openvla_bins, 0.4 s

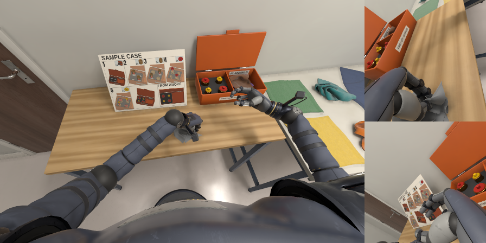R 220 -96 586, -99 12 -8, -14 -84 53, 30, tips 15 24 124, 24 69 125, 6 69 125, -10 40 66, -21 39 60. L 60 46 730, 0 53 85, -77 54 -33, 0, tips 13 -37 124, 24 -48 124, 6 -50 127, -10 -43 56, -22 -42 51. Base. Head -8 58. Camera 1526, 0 -53 -85

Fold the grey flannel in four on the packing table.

127 128 128 128 128 128 80 128 128 128 128 128 128 128 128 128 128 128 128 128 128 128 118 105 92 131 126 117 0 128 128 128 128 128 128 128 128 128 128 128 128 128 128 128 128 128 128 128 128
